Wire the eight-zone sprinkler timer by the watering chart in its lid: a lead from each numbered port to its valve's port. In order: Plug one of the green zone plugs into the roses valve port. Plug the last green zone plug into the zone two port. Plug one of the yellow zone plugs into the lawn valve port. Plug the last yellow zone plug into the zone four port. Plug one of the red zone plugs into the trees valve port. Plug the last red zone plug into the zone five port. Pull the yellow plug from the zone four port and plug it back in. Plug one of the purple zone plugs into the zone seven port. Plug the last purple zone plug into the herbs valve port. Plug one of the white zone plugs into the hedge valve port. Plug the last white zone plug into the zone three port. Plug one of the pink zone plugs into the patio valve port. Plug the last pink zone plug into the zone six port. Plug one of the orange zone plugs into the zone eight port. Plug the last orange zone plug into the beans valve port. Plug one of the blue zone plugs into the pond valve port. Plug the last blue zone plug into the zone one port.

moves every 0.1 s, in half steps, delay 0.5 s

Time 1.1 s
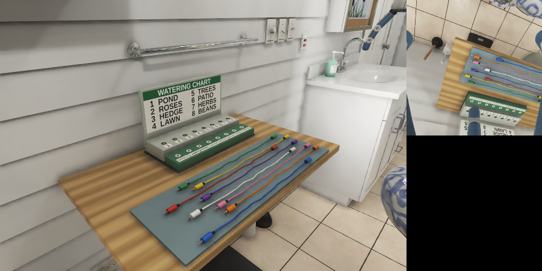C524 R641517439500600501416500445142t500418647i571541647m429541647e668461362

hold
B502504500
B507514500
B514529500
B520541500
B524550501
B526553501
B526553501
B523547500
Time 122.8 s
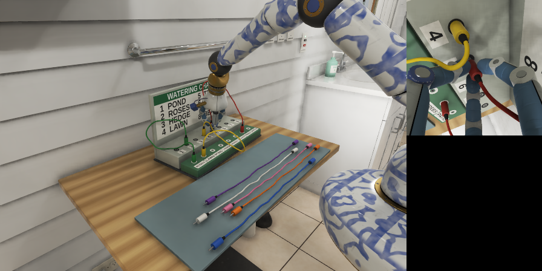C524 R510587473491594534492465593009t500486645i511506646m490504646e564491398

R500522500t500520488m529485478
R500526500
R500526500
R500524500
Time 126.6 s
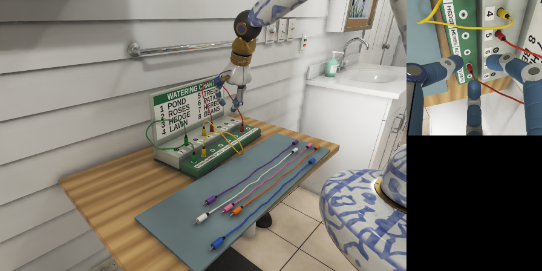C524 R526561451488594531469467589030t500477647i520512647m480511646e586469381

R553496457498450493500t500497501m497502502
R553494457500452494500
R553494457500452494500
R548494459500454494500
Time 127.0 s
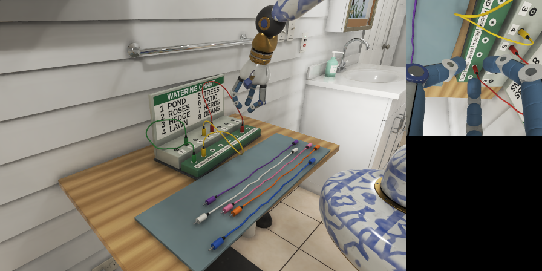C524 R537559441485595526439470573020t500482645i516509645m485509645e598464376

R530498474499470496500
R511500491
R502500501
hold
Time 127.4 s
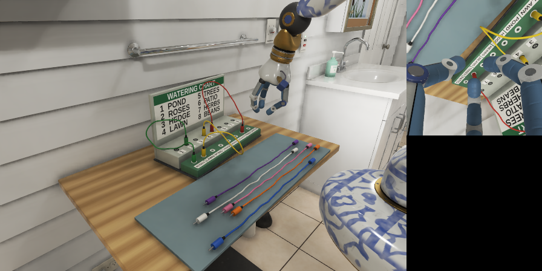C524 R548558432481596520416473547025t500479647i518511646m482510647e609461369

hold
hold
R482520496502506505500t500505500i497498501m505497500
R465540490504514512500
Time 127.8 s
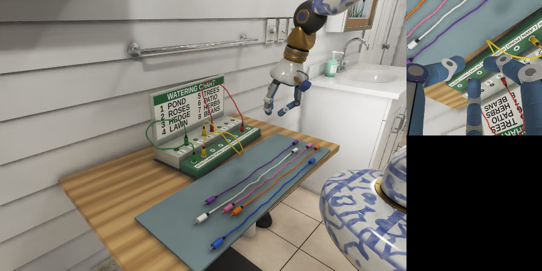C524 R553558427480597517408475531026t500479647i518511646m482510647e615461364

R456552487504516514500t500505500i496498500
R456552487504516514500t500505500i495497500m505497500
R456550487504516514500t500505500i495497500m505497500
R456550487503516516500t500505500i495497500m505497500
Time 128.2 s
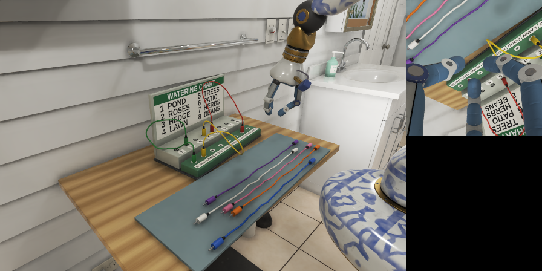C524 R553558427480596517408475532025t500479647i518511646m482510647e615461364

R456550487503516516500t500505500i495497500m505497500
R456552487503516516500t500505500i495497500m505497500
R456550485503516516500t500505500i495497500m505497500
R458550488503514516500i497498499m502499499
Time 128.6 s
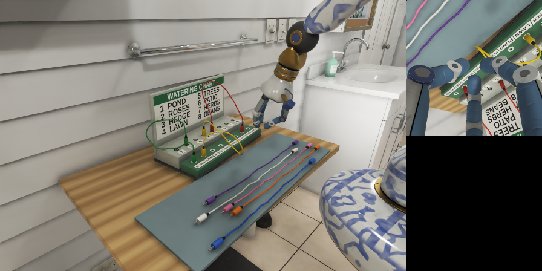C524 R544569425473594522415466541013t500486647i513508647m488507647e610461367

R462548493502512511500t500504498i494496497m507496496
R466546501501508509500t500505497i493496496m508496496
R472540507
R477536511501502504500
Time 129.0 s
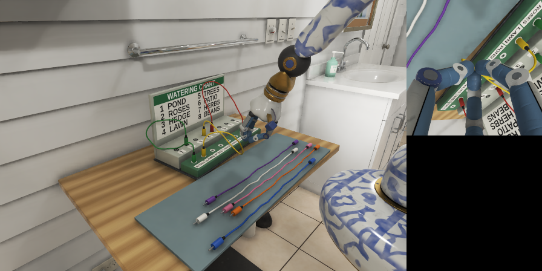C524 R534579423466590528425457550001t500492647i508505647m493504648e601463372

R478534514m507496496
R480534514
R480532516
R482530515500500500500
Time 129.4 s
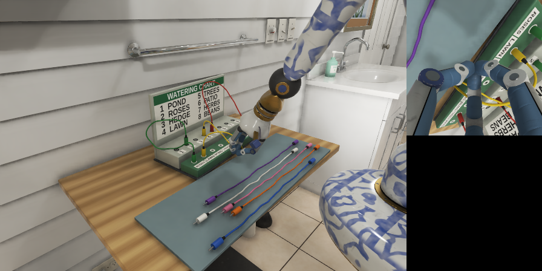C524 R526589422462587531432451554000t500493647i507504647m494504648e587467373

R482522515t500504498i494496497
R482514515
R484506516
R484500516m506497497
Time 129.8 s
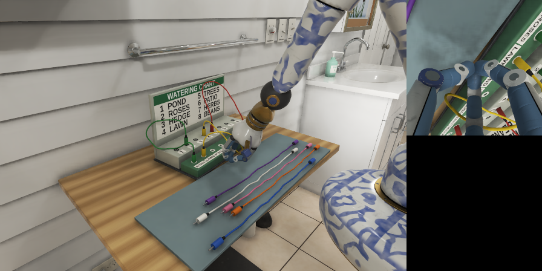C524 R521597425461586532433450555000t500493647i507504647m494504648e578472377

R485498514
R485498514
R482500515i495498497
R478500520t500505497m506500497
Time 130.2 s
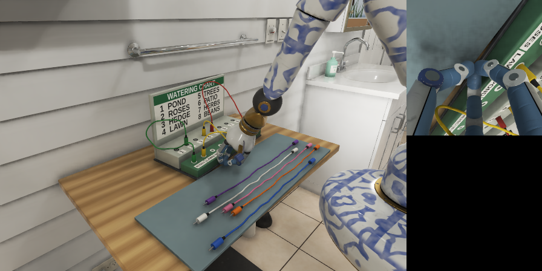C524 R517601428461587532433450555000t500492647i507504647m494503648e573476381

R473502523
R470502526m505504498
R467502529t500509496i495506499m505507499
R466504531i495508500m505508500
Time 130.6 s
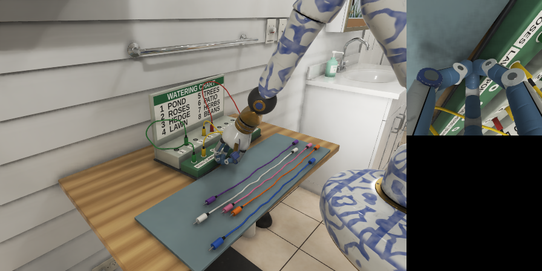C524 R515601430462587532433450555000t500490648i507500647m494500647e572477383

R464504532t500515494i490506498m510507498
R462504536t500520491i485504495m515504495
R460504537m515504494
R459504539t500521490
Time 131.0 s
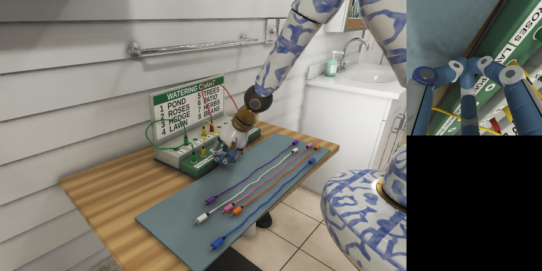C524 R513600432462587531433451555007t500485649i507493644m494492644e572478384

R459504539t500522490
R463504540t500523490i485505494
R469506536t500523490
R474506531
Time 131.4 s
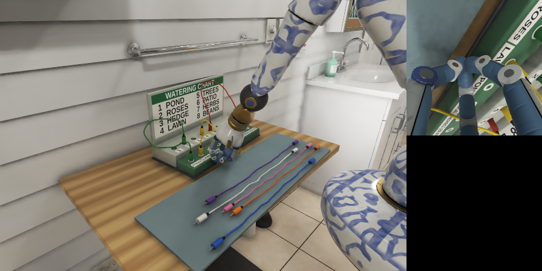C524 R511600434462587531433451555011t500483650i507491643m495490643e571479386

hold
hold
R483504524
Rm515504494
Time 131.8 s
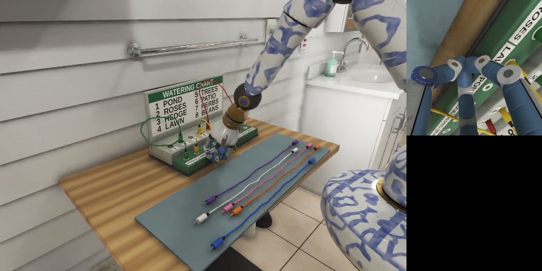C524 R507600437462587531433451556012t500482650i507490643m495489643e569481387

Ri485503494
R488504517
R499502508
R513498494i486500493m514501493
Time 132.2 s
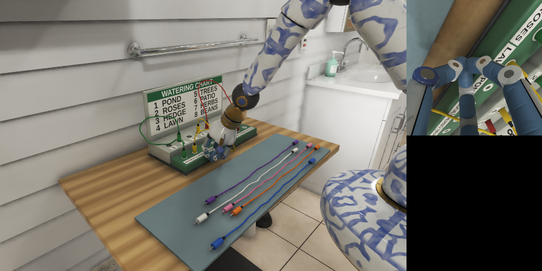C524 R506600438462587532433450555009t500484650i506492644m495490643e569481388

R523486482t500515492i491501495m509502495
R528470474t500501496i503506499m498508499
R526454473t500491497i513511501m486512501
R521446475t500489498i514512502m485512502
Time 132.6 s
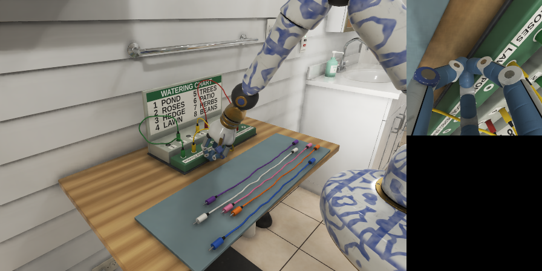C524 R506600438462587532433450555006t500485650i506494644m495492644e568482388

R520442477i511509502m488510502
R520440477t500495501
R518440479
R517442481
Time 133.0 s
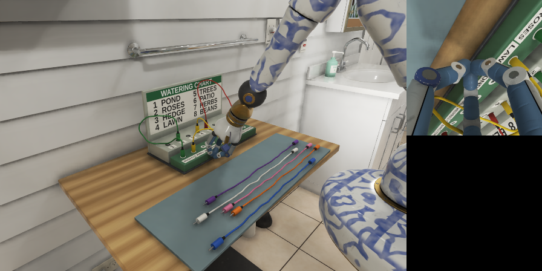C524 R510596435461586532433449555001t500488647i507500644m493500644e572478385

R511460487i500501500
R504482493
hold
hold
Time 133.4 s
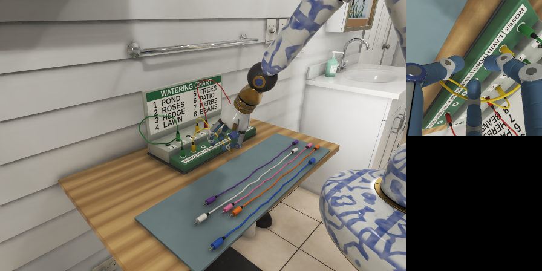C524 R515582429461586532433449555029t500477647i520511646m480511646e585469377

R507506504499522508500t500498500i502501500m499501500
R514512509498542518500t500495500i505502500m496502500
R518514508496550524500
R520512511497550527500i503502500
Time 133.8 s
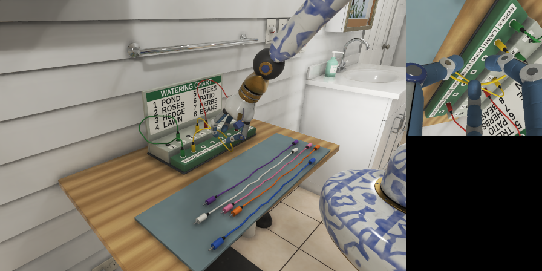C524 R516577427461586532433450555030t500477647i520511646m480512646e589466374

R517512512497550527500
R515512511499550529500
R517512512498548531500
R520514511498546531500
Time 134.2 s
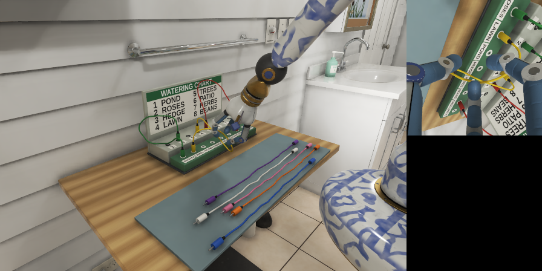C524 R518579429460584538449446567035t500474647i522513646m478513646e587467371

R520514511497546533500
R518514510498544535500e466522476
R518512510498542537500e467522485
R518514510497540539500
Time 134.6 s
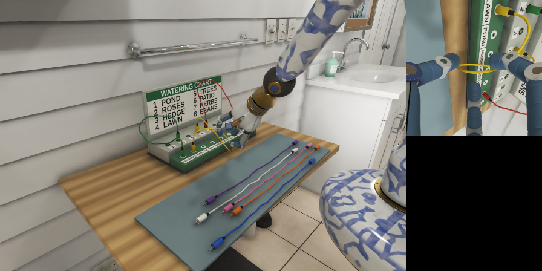C524 R521581431460577550487441580040t500472647i524514646m476514646e580469361

R517516512497540539500
R514518513497538539500
R508520520497530533500
R502526524498520525500
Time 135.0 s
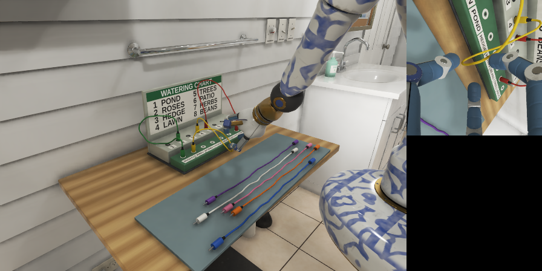C524 R525583434459568561528445579040t500472647i524514646m476514646e573473355

R493528527499510515500
R487526527
R484526528
R485524526500500500500
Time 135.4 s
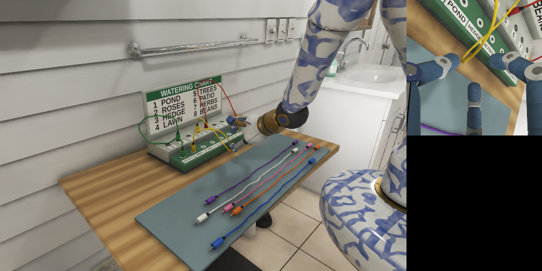C524 R528587436460558571562460567040t500472647i524514646m476514646e567477355

R490516516
hold
hold
hold
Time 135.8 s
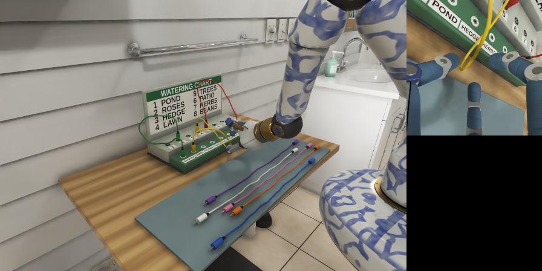C524 R527592442460555573570467563040t500472647i524514646m476514646e559484360

R497500501t500504500i498499500m502499500
R496502501t500506500i496498500m504498500
R497502501
R500496500501498498500t500506500i496497500m504498500
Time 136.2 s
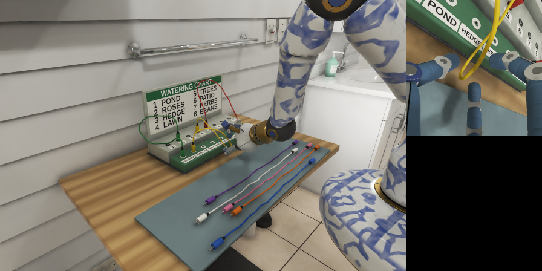C524 R525595445460555573570467563040t500472647i524514646m476514646e555487363

R501474498502490488500t500506500i496497500m504498500
R499452496501482477500t500506500i496497500m504498500e543458479
R499442496501478471500t500506500i496498500m504498500e557448475
R499440496502476469500t500506500i496498500m504497500e560450478
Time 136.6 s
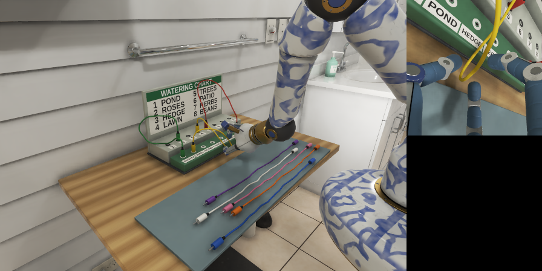C524 R524595445460555573570467563034t500476647i522513646m478513646e555488363

R494438498503474467500t500506500i496498500m504497500
R489438501503472467500t500506500i496498500m504497500
R480440504501470466500t500506500i496497500m504498500
R473440510501468466500t500506500i496497500m504498500
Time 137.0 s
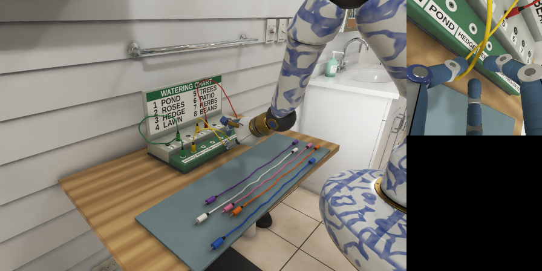C524 R524589445460558571560459568022t500483647i518510647m483510646e559483362

R468442512501464466500t500506500i495497500m504498500
R465446516503464467500t500506500i494497500m505497500
R463446517502464469500t500506499i493496499m505497500
R458448517501464471500i492495498m506496499
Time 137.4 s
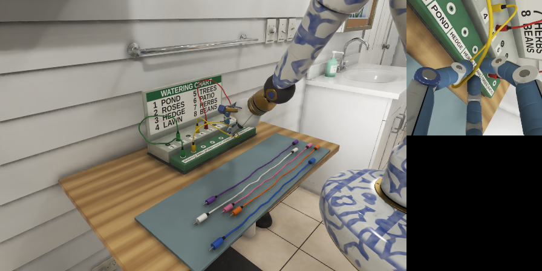C524 R523576444461566564535446577011t500490647i513508647m487507647e572474358

R457450519501462473500t500503498i496497498m507496499
R454456522501460473500t500503498m507495498
R449464525500460475500m507495498
R446476528500462477500t500505497i493495496m505496496
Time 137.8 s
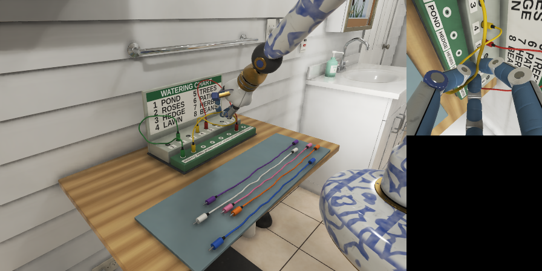C524 R517565447464575556501440580004t500495648i511507649m490506648e580469360

R445488530498464480500t500508496i489493494m508495494
R445496532499466483500
R447502532499470485500m508494495
R447508532500472487500
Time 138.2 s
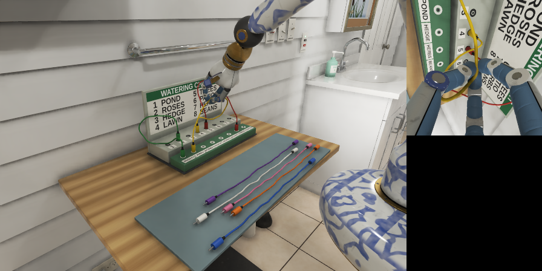C524 R508555451466581547467443575001t500495648i511507649m494504648e582468369

R447508532499472489500
R449508533499472489500
R448506535499472489500
R450506534501474490500
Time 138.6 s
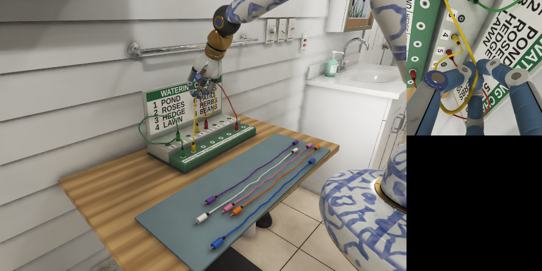C524 R496553457468587538441450564000t500495648i509506648m494505648e575474379

R469500523502484494500
R487502506
R498500499t500508496i492497496
hold
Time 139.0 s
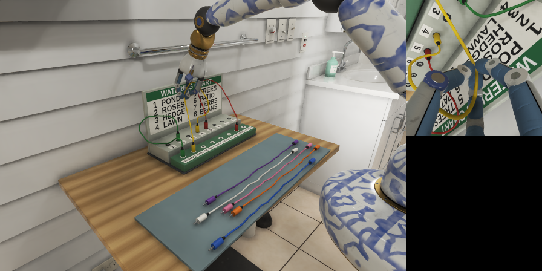C524 R485556463470590531425458551000t500495648i509503648m494505648e566484390

hold
hold
hold
hold
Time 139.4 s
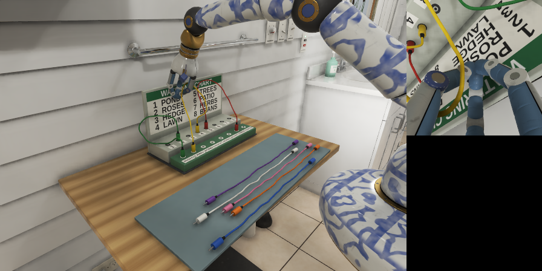C524 R480556466471591528418461543000t500495648i508503647m494506648e561493397

hold
hold
hold
hold
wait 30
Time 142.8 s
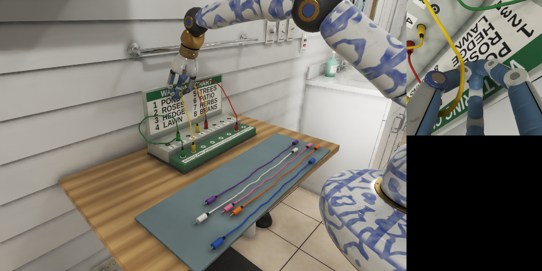C524 R480556466471591529419460543000t500495648i508503647m494506648e561493397

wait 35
R501492504504502508500t500510495i490495495m509492494
R499484508508506513500t500512494i487494493m512491492
R499478508511508517500t500513493i486493492m513490491
R499478510511508517500
R499478510511506517500
R499480508509506516500
R499488504505504510500
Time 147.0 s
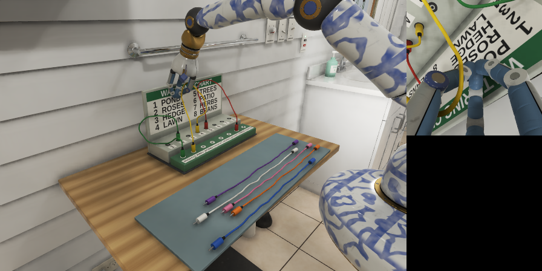C524 R480556467468590530420457543000t500496648i508503647m495506648e561492396

hold
hold
hold
hold
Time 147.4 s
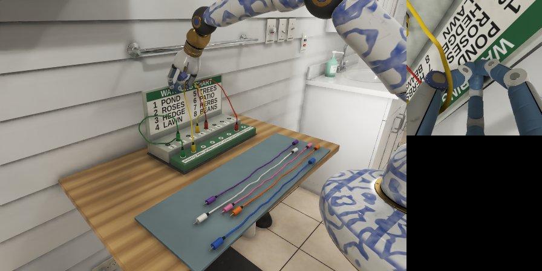C524 R479551469460583539428445543000t500496648i508504647m495506648e565487393

hold
hold
R502498501
R501492503
R499488502
